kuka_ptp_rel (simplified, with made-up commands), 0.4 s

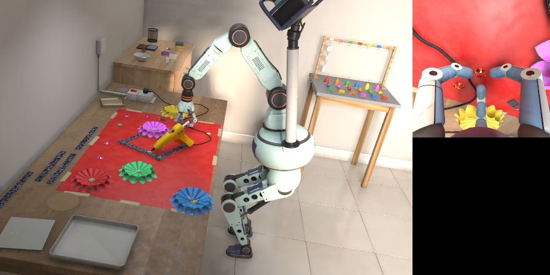R joints -4 25 111 -2 32 10, 432 27 763, 1 -1 -100, 100 -8 1, 33, tips 0 -25 133, 21 12 133, -21 12 133. Torso joints 158. Base. Camera 225 2013 1722, 3 -89 -45, -99 -10 13

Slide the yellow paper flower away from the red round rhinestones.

PTP_REL {A1 0.56, A2 -5.12, A3 -1.16, A4 0.45, A5 6.26, A6 -0.53}
